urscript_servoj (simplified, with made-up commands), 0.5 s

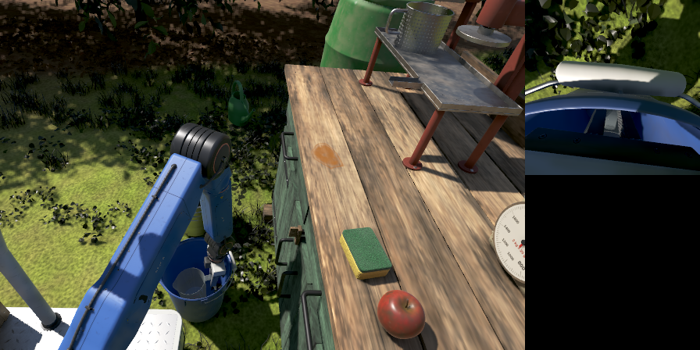R joints -65 56 118 25 11 -156, 500 462 128, -10 -3 -99, 27 -96 0, 22. Camera 572 -263 1392, 8 74 -67, 100 -3 9
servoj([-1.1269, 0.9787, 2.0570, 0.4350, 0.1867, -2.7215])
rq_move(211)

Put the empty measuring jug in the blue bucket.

servoj([-1.1259, 1.0015, 2.0455, 0.4728, 0.1786, -2.7609])
rq_move(255)
